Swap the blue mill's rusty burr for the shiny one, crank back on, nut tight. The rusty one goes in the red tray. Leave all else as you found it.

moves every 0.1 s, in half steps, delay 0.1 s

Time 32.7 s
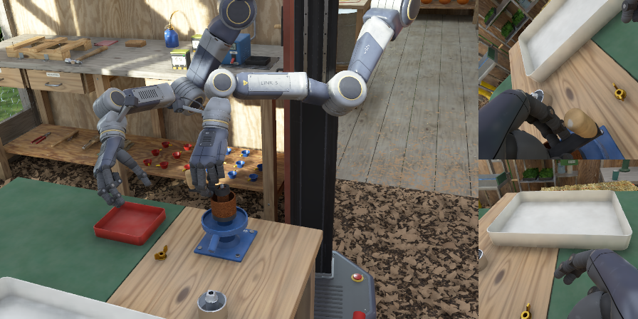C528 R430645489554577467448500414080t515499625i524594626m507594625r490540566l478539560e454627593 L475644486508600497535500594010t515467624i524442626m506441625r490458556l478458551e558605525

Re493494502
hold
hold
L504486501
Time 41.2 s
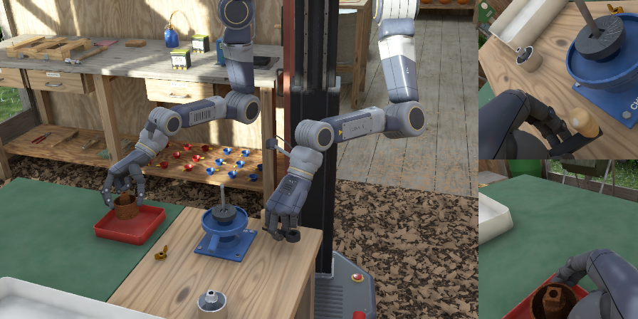C528 R420664504507578437401500490050t515514625i524579625m506579625r490543556l478541551e495639597 L515670477500600500565500576010t516468625i524442626m506442625r490457556l478458551e600630536

R505536503504500499500
R503528503
R503518503502500501500
R503508503
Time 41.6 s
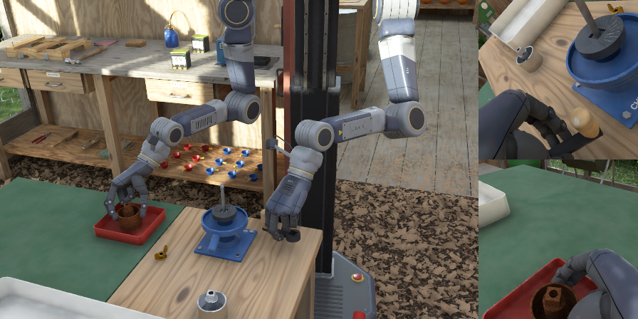C528 R421672504507579440401501490050t515514625i524579625m506579625r490543556l478541551e496639597 L515670477500600500565500576010t516468625i524442626m506442624r490457556l478458551e600630536

hold
hold
R501498504t501512498i500495499m500494499
R500496506t499500500i500499500m500499500
R502490509t500499500i500502500m500502500
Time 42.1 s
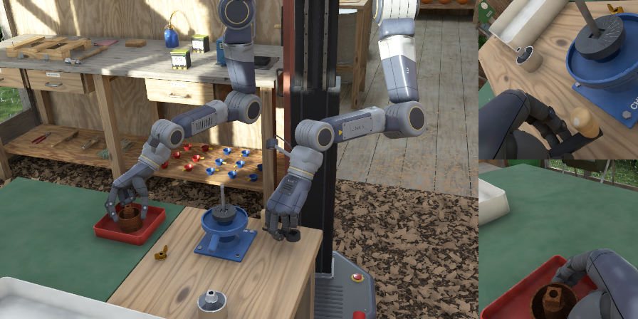C528 R421673504507580440401500490050t515514625i524579625m507579625r490543556l478541551e496639597 L515670477500600500565500576010t516468625i524442626m506442624r490457556l478458551e600630536

R500478515t500498500i500503500m500503500 Lt502481493m500506497
R500458525t501497500i500504500m500504500
R503442530500498500500t500493500i500508500m500507500r500499502l500499501
R514446508498492499500t500488500i500512500m500512500r500500504l501498505
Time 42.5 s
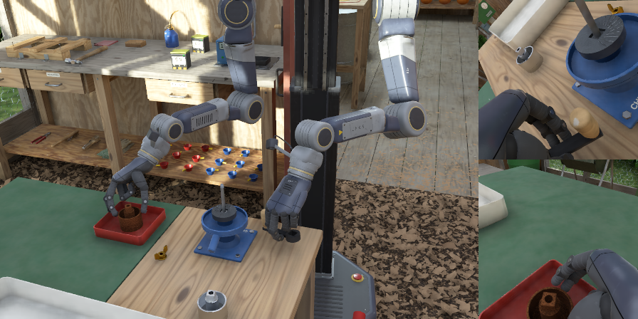C528 R421668507506580440401500490057t515510625i524582625m507583625r490543556l478541551e499639597 L515670477500600500565500576010t516468624i524442626m506441625r490457556l478458551e600630536

R526460478497486497500r500499504l500499504
R542472443495480497500t500495500l500499503
R553478417493476496500r500497504l500499504e429498504
R561484402493472496500r500498504l501499504e409492499
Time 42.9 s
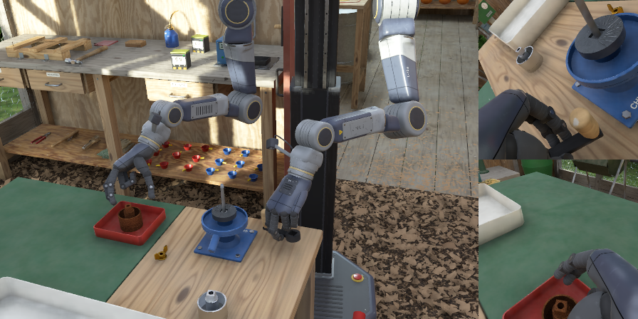C528 R426658502513578439402501480080t515499625i524594625m507594625r490542560l478540555e495639597 L516670477500600500565500576010t515468624i524442626m506441625r490457556l478458551e600630536

R563488401493470496500r500499504e407486486
R566490397491470496500e409480470
R566494397491470496500l500500501e414476457
R566500397491470496500r500500501e422470442
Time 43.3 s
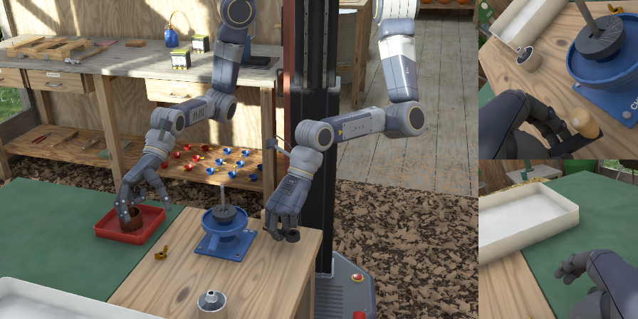C528 R440656479529574439409503459080t515499625i524594625m507594625r490540565l479539559e475636594 L515670477500600500565500576010t515468624i524442626m506441625r490457556l478458551e600630536

R564506397491472496500e433464431
R564512397491472496500e442458421
R566518397490470497500
R563520401490470497500
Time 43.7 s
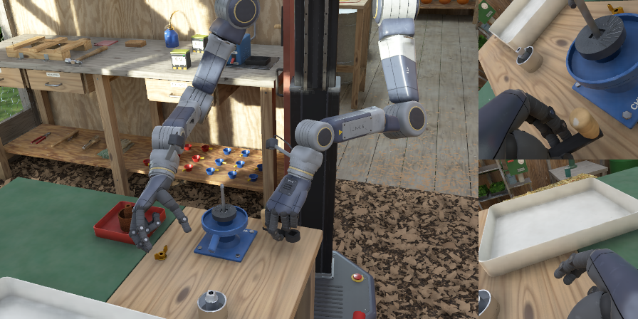C528 R455657456545569444420503440080t515499625i524594625m507594625r490540566l479539560e460629580 L515670477500600500565500576010t515468624i524442626m506441625r490457556l478458551e600630536

R557518407491474496500 Lt502482494i497512495m500507498
R543512429493482496500e503458416
R527506453496488499500e516476440
R514502479e511488468
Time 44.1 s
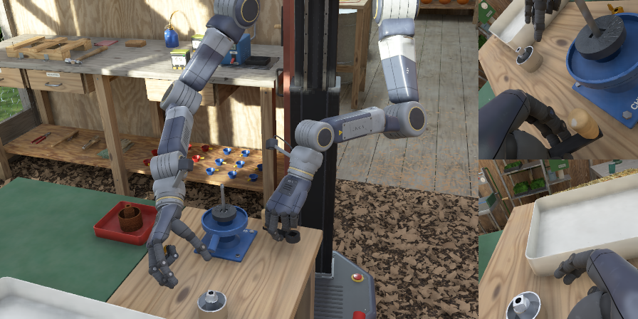C528 R467661436558565450434501425080t515499625i524594625m507594625r490540566l479539560e455618560 L515670477500600500565500576010t515468624i524442626m507441625r490457556l478458551e600630536

R503498495498500501500e505494489
hold
hold
R512514495t500503500i500496500m500496500
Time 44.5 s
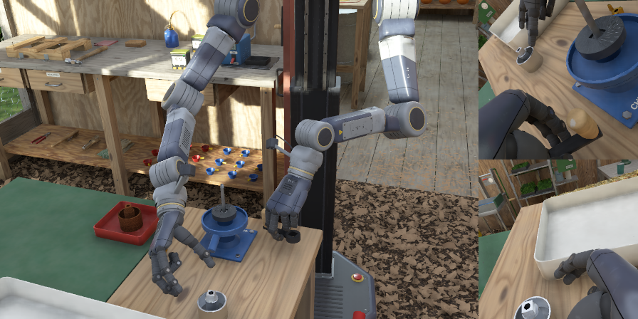C528 R468662433559564451436500423080t515499625i524594625m507594625r490540566l479539560e456616556 L516670477500600500565500576010t515468624i523442626m507441625r490457556l478458551e600630536

R521528485i500495500m500495500
R526532480t500503500i500495500m500495500
R526530480t500503500i500495500m500495500
R523526483t500503500i500495500m500495500
